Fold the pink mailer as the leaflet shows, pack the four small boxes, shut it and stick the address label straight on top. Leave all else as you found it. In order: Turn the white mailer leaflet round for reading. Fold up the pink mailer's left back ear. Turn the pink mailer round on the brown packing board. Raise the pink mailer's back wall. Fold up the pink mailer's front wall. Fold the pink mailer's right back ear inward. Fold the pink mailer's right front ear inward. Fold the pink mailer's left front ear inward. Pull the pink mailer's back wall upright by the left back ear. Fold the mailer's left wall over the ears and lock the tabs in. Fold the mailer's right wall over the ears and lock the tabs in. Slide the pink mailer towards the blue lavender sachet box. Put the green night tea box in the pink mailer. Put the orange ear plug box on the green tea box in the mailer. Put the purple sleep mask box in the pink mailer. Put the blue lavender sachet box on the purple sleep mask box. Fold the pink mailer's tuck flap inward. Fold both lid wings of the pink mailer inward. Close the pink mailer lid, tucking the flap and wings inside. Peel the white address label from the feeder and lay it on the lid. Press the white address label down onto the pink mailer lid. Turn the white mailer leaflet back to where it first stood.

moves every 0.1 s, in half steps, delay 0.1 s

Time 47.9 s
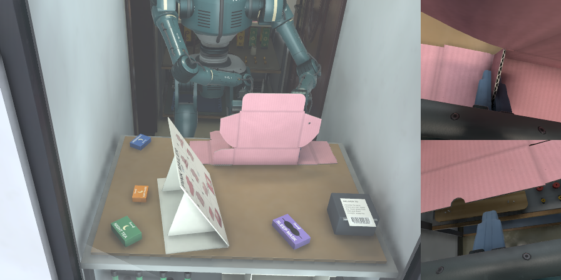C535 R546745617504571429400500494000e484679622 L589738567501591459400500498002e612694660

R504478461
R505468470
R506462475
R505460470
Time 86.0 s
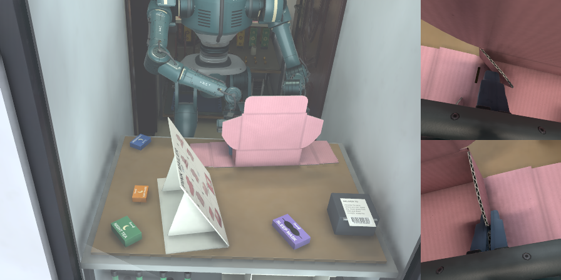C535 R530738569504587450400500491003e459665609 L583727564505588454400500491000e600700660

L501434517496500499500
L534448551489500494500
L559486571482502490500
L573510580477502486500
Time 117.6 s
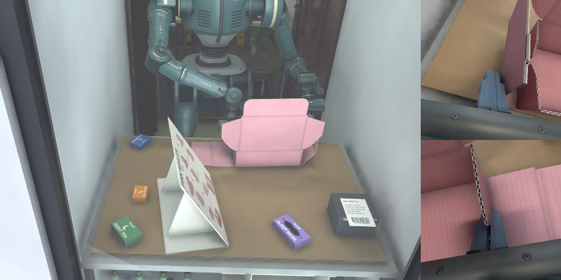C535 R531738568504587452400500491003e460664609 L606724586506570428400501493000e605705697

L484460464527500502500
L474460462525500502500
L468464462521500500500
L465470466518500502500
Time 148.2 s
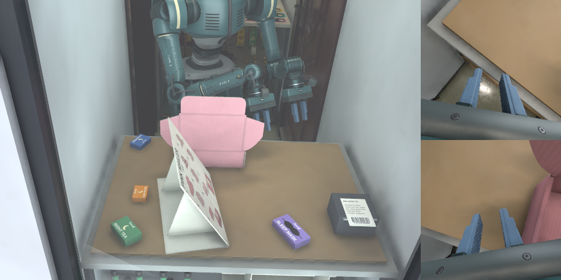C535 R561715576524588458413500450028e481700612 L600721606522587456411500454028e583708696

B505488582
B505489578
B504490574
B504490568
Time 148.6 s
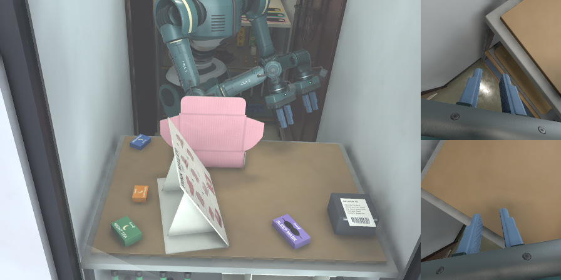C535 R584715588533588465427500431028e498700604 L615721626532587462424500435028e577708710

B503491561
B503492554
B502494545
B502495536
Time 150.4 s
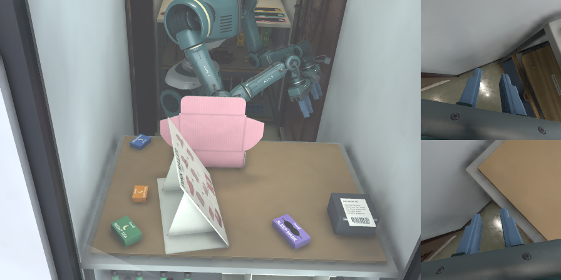C535 R605715608541588475448500415028e518700600 L625721653541587472444500417028e567708724

E342500
E339499
E348499
E365499
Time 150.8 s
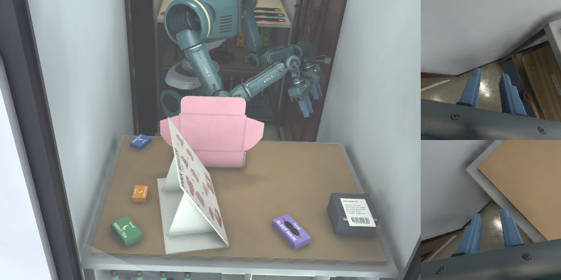C535 R605715608541588475448500415028e518700600 L625721653541587472444500417028e567708724

E392500
E426500
hold
hold
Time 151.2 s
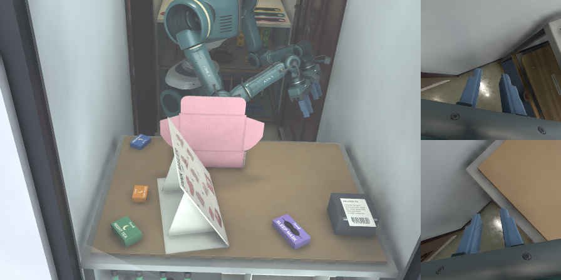C535 R605715608541588475448500415028e518700600 L625721653541587472444500417028e567708724

hold
hold
hold
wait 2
R492474465492498503540
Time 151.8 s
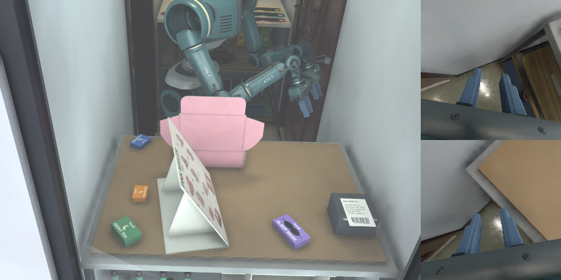C535 R605715608541588475448500415028e518700600 L625721653541587472444500417028e567708724

R480448432488496503540
R470432419493496495540
R461432424504498485540
R455430429511498477540
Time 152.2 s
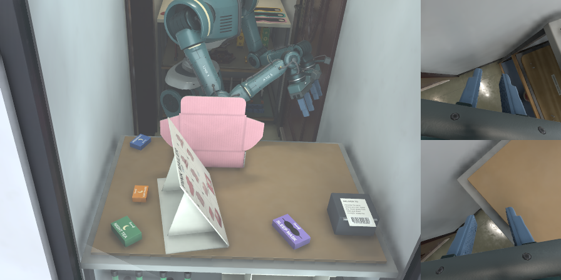C535 R602707597542586471450496414050e517697594 L625721653541587472444500417028e567708724

R451432429515500474534
R452432431517500472500
R452432431515502472500
R449432429511504473500
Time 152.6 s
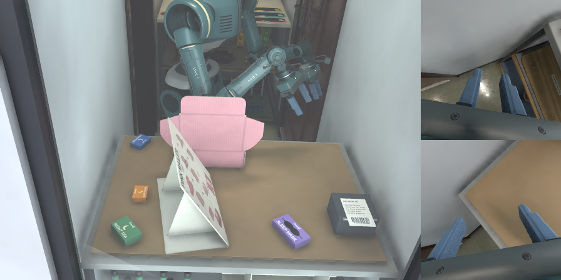C535 R592692582557579480451514414086e504698585 L625721653541587472444500417028e567708724

R445434430509510475500
R441436428505516475500
R437438429501522478500
R435438427497524478500
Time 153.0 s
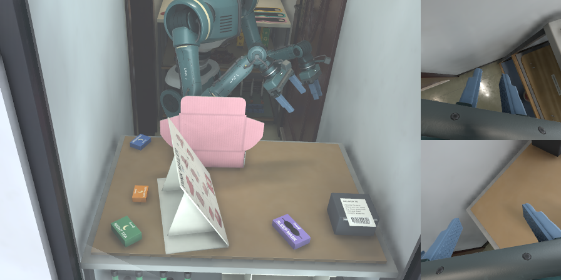C535 R580678567571568481450529418093e493697581 L625721653541587472444500417028e567708724

R433438427497526478500
R433438427497526478500
R431440428497526478500
R425452430500528482500
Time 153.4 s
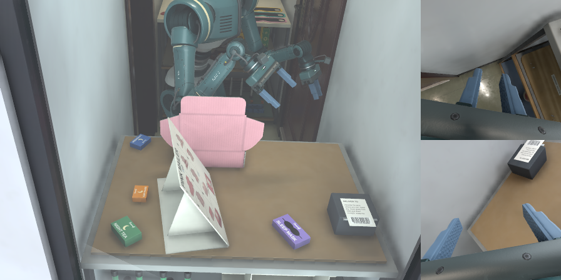C535 R566665552576556467442537428093e485697579 L625721653541587472444500417028e567708724

R415466432503528488500
R408484434503530494500
R404502437506530499500
R400510439506530501500
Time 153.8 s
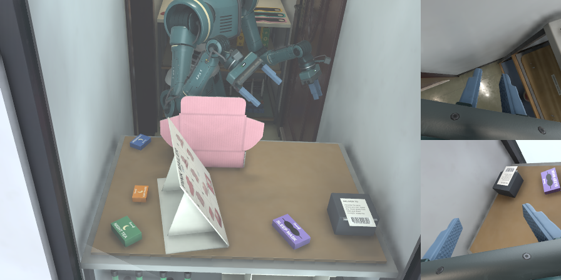C535 R549657538573549453432544441093e478697579 L625721653541587472444500417028e567708724

R398512440508530503500
R398514442508530503500
R398514442508528503500
R397514444507528505500
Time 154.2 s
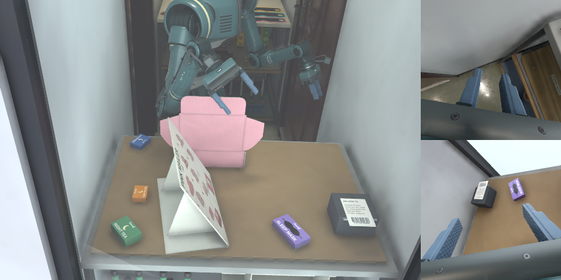C535 R528659525561553441421546459093e471698582 L625721653541587472444500417028e567708724

R396512442507530505500
R396512442508530503500
R399512444508530503500
R397514444508530503500
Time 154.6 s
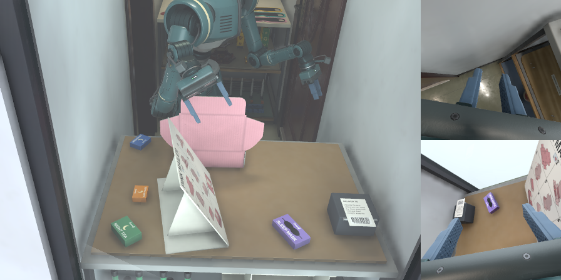C535 R507662513547557433414545478093e466697582 L625721653541587472444500417028e567708724

R397512444506530503500
R399512446506530503500
R397514446508530503500
R399516446509528505500
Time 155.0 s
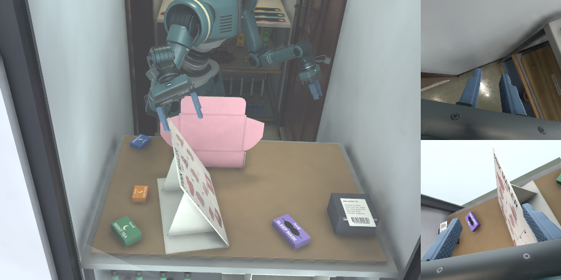C535 R485665502531562428410544499093e462694580 L625721653541587472444500417028e567708724

R403524445507522507500
R419546447507510511500
R438570449510496517500
R456590453513484523500
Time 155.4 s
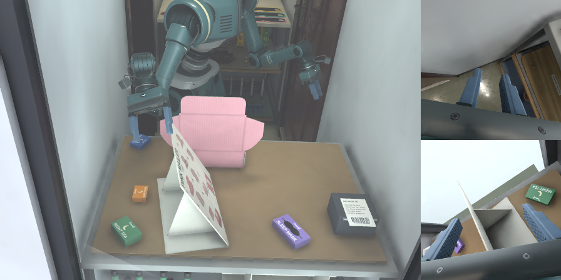C535 R465670490518568428409540515093e457690578 L625721653541587472444500417028e567708724

R467600456513476525500
R473602459511472525500
R473604459511472525500
R473604459513472527500
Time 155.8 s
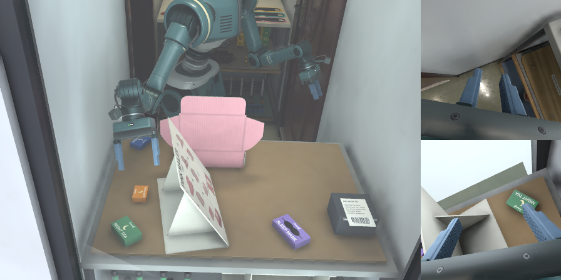C535 R457690481516576437403523504093e453688578 L625721653541587472444500417028e567708724

R473602459513472525500
R473604459513470525500
R475596463511474523500
R483562476506484515500
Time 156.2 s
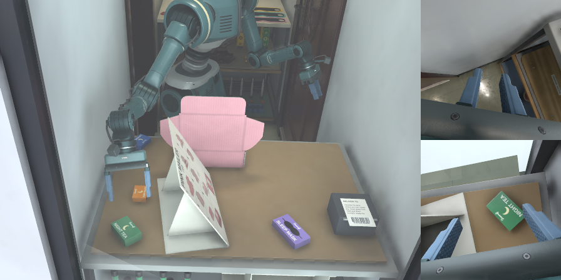C535 R451711472513584448401507486093e451682573 L625721653541587472444500417028e567708724

hold
R502502500500498502500
hold
R500506498500498500497
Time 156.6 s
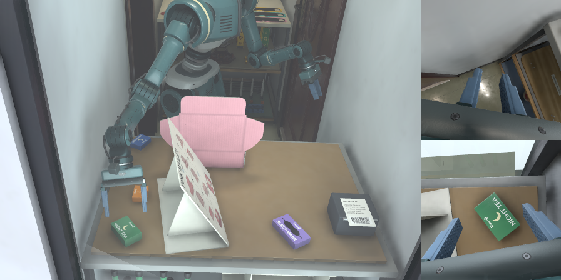C535 R449719469511587451402500479093e451678570 L625721653541587472444500417028e567708724

R495536491500496500500
R492568485500496502497
R495584489
R498576496498498500497
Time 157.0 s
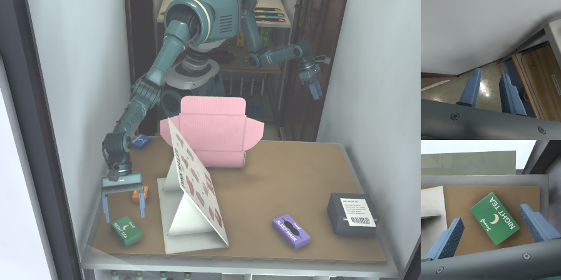C535 R448726468511587452403500477087e453677568 L625721653541587472444500417028e567708724

R500548500
R500524500500500500497
hold
R500504500500500500497
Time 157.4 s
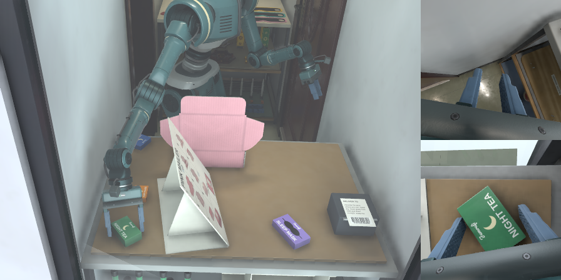C535 R448737467512587451403500476081e457676566 L625721653541587472444500417028e567708724

hold
R500502500500500500497
hold
R500500500500500500497
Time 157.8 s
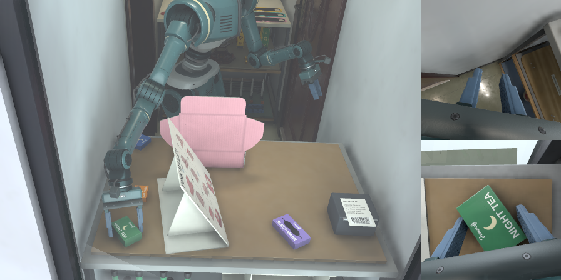C535 R448738467512587451403500476075e457676566 L625721653541587472444500417028e567708724

hold
R500502500500500500497
hold
R500500500500500500497
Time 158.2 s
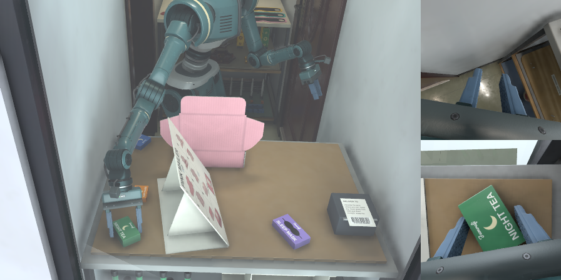C535 R448738467512587451403500476070e457676566 L625721653541587472444500417028e567708724

hold
R500500502500500500497
R500500500
R500502500500500500497
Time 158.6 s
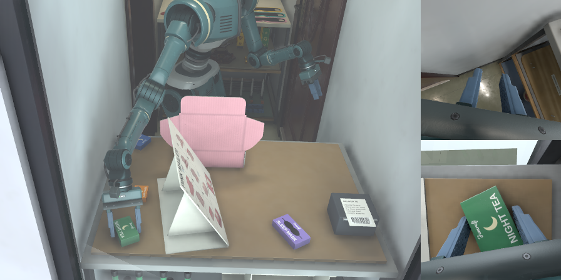C535 R448738467512587451403500476064e457676566 L625721653541587472444500417028e567708724

hold
R500500500500500500497
hold
R500500500500500500497
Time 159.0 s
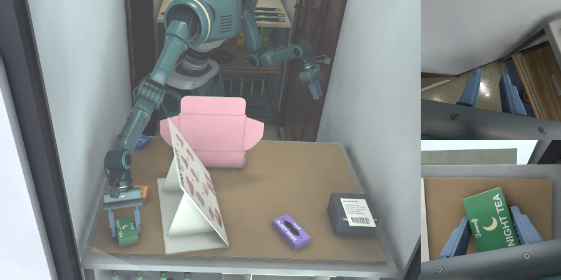C535 R448738467512587451403500476058e457676566 L625721653541587472444500417028e567708724

hold
R500500500500500500497
hold
R500500500500502500497
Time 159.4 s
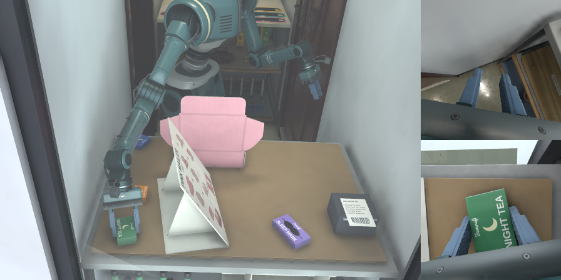C535 R448738467512587451403500476055e457676566 L625721653541587472444500417028e567708724

hold
hold
R500456498500500500497
R502414500
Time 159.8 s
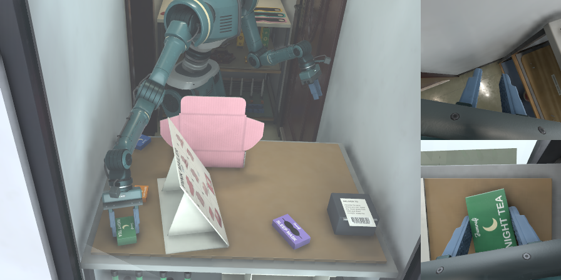C535 R448738467512587451403500476054e457676566 L625721653541587472444500417028e567708724

R505390507500502496500
R514394516501506490500
R523398527500510480500
R533404536497514474500
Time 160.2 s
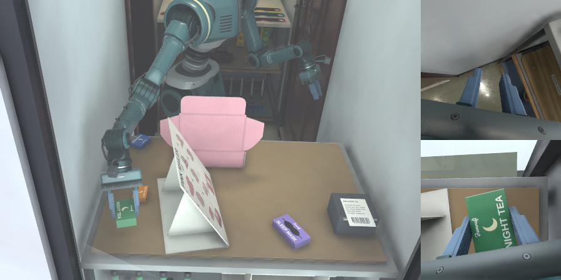C535 R449718468513586451402503478054e451677570 L625721653541587472444500417028e567708724

R535408544496516470500
R537406544498518468500
R537406544498518468500
R537406544498518468500
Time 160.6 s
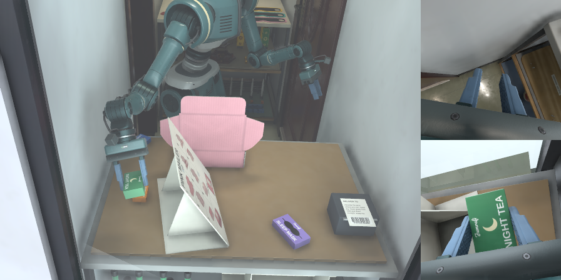C535 R456698477524581447403522489054e450683575 L625721653541587472444500417028e567708724

R537406544496518468500
R539404544496516468500
R546410545496514470500
R554418546495510474500
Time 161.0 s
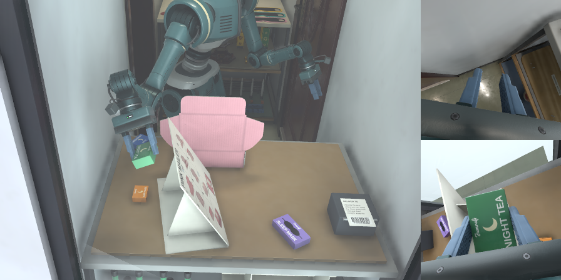C535 R463678486534574441409542500054e453686576 L625721653541587472444500417028e567708724

R570438550494502483500
R585458552491494491500
R593470553487490495500e522524516
R595476553488488497500e499520522
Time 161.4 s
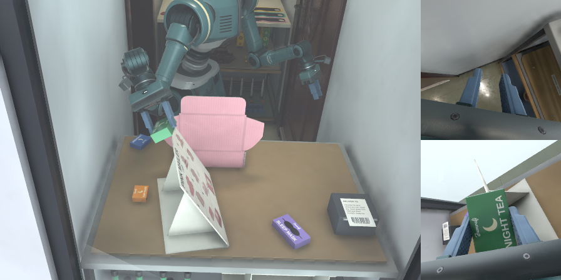C535 R477665497541566437415553501054e459689576 L625721653541587472444500417028e567708724

R595480555488486497500e494516521
R595480555488486499500
R595480553488486499500
R589480550488486499500
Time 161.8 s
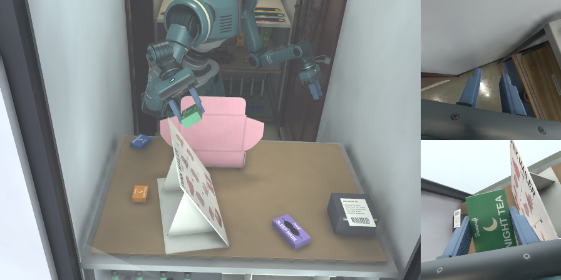C535 R496660508547560435416553489054e460693580 L625721653541587472444500417028e567708724

R556486534
R522494512498496498500
hold
hold
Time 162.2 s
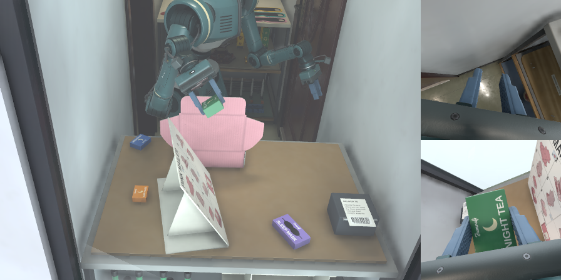C535 R508657515551556434417553481054e462694580 L625721653541587472444500417028e567708724

R500500500 B500500499
B500503493
B501509483
B503516470
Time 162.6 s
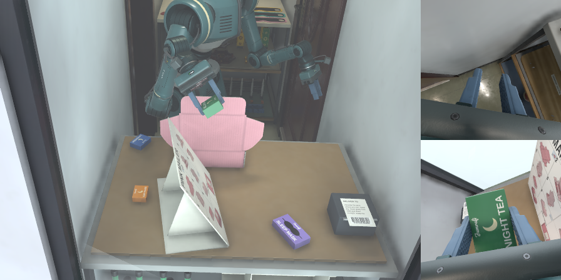C535 R507658515551556434417553481054e462694580 L625721652541587472444500417028e567708723

B504522457
B505527446
B506531438
B507534433
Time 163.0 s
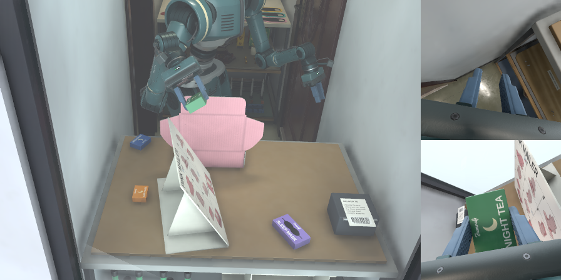C535 R494658522543556429416553491054e456694592 L627721645537587468435500424028e577708722

B508535430
B508536428
B507535430
B507533434
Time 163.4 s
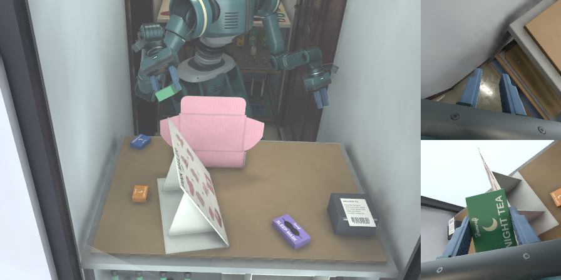C535 R472658537528556422416553508054e449694613 L627721631530587461421500439028e593708717

B506529440
B505525449
B504520459
B503514472
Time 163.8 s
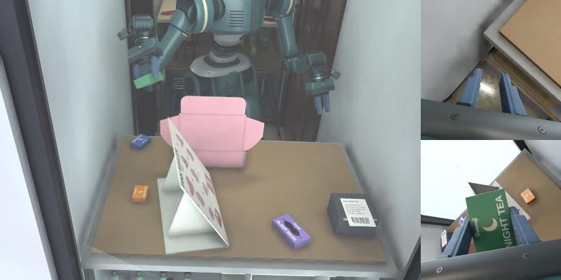C535 R456658554514556418418553522054e446694633 L624721619523587456411500454028e607708709

B501508485
hold
hold
hold
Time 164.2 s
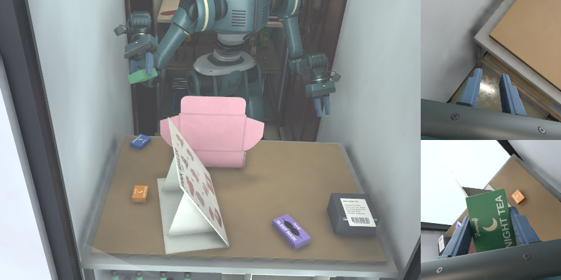C535 R451658560509556418420553527054e446694639 L623721615520587455409500459028e611708706

hold
hold
hold
R520542515507492509500
R542582530515484519500
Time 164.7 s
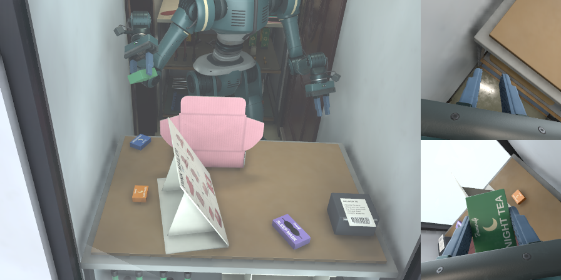C535 R451658560509556418419553527054e446694639 L623721615520587455409500459028e610708707

R559600532519480523500
R567594523519480523500
R574592515519480523500
R577588513519482523500
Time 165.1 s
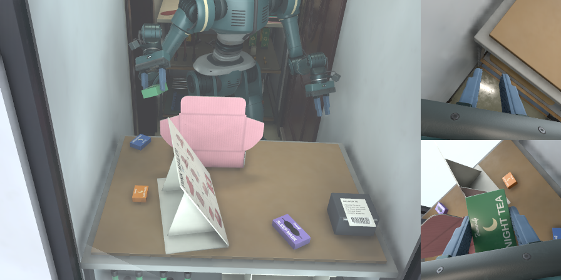C535 R462676566510567426410537521054e448699650 L623721616520587455409500459028e610708707

R580586511517482522500
R580586511519480521500
R580584508520480522500
R579582506519480523500
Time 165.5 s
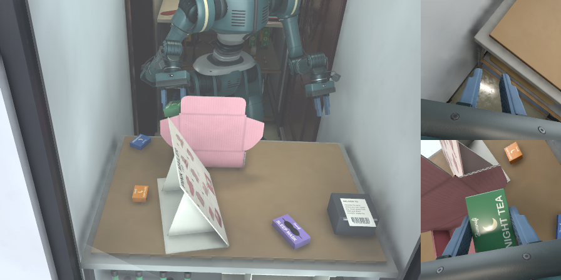C535 R479694568507577437403519512054e448700653 L623721615520587455409500459028e610708707

R578582505517480522500
R571586505517482518500
R548588505512488511500
R524592504505494506500
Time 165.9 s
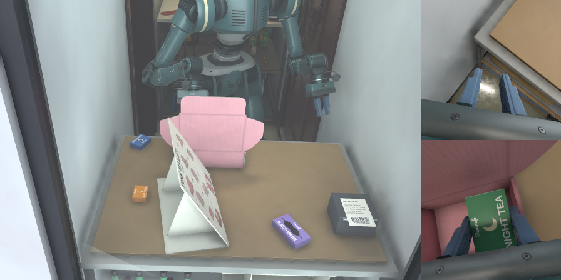C535 R494712569502585448400503500054e451701648 L623721615520587455409500459028e610708707

R505594503
R501590502
R500568500
R500544500500500500523
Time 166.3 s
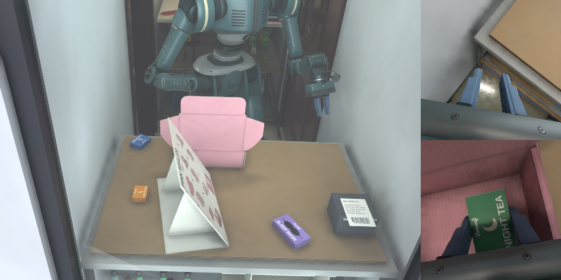C535 R497731569501587450400500498054e453703654 L623721615520587455409500459028e610708707

R499520498500500500500
hold
hold
hold
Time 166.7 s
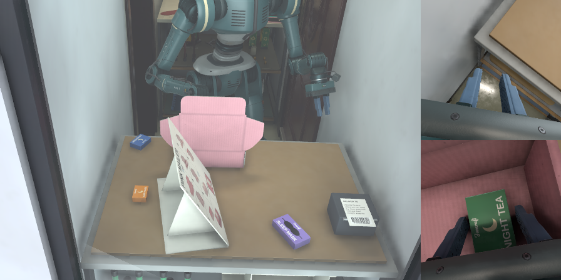C535 R497737569501587450400500498076e454704656 L623721615520587455409500459028e610708707

hold
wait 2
Re505504503
Re527514514
Re547524524
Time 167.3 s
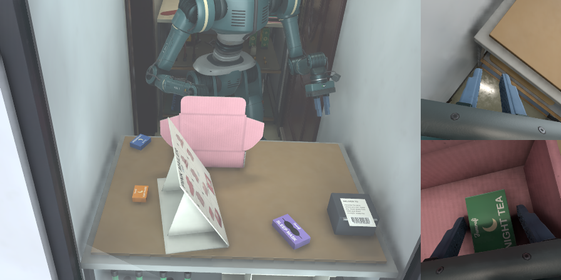C535 R497737569501587450400500498077e454704656 L623721615520587455409500459028e610708707

Re557526526
Re556524525
R500500500e539514517
Re518506506
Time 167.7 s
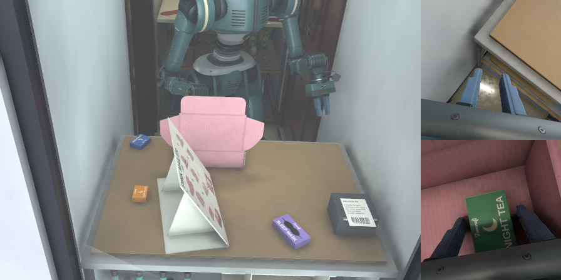C535 R497737569501587450400500498077e464709661 L623721615520587455409500459028e610708707

hold
hold
hold
R500454500
R500410500
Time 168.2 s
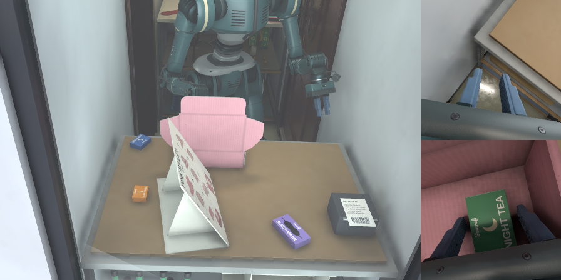C535 R497737569501587450400500498077e467710662 L623721615520587455409500459028e610708707

R498388501
R490398503500500500506
R457428504500496500500
R421460507502492499500
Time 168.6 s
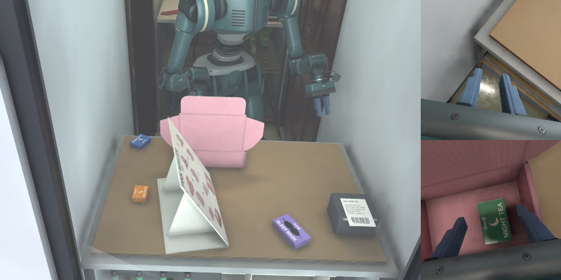C535 R497717570501586450400500498080e466709654 L623721615520587455409500459028e610708707

R399484508502490499500
R394494502500490500500
R398500481500488500500
R405502461500488500500
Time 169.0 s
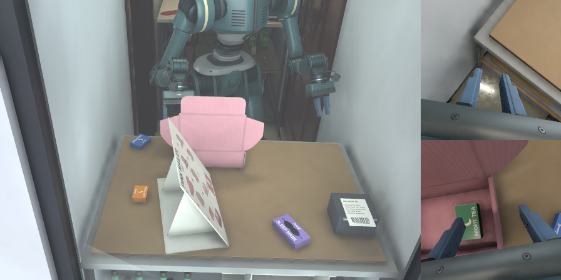C535 R478711571505587450400501491083e456705658 L623721615520587455409500459028e610708707

R413504442500490500500
R418506432500490503500
R420506428498490501500
R423508426498490501500
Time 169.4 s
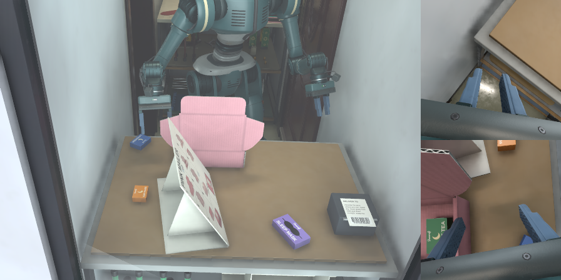C535 R459712560509587451402500483083e448700653 L623721615520587455409500459028e610708707

R434508420500490500500
R450510412500490500500
R482512404500490500500
R513514400500490503500
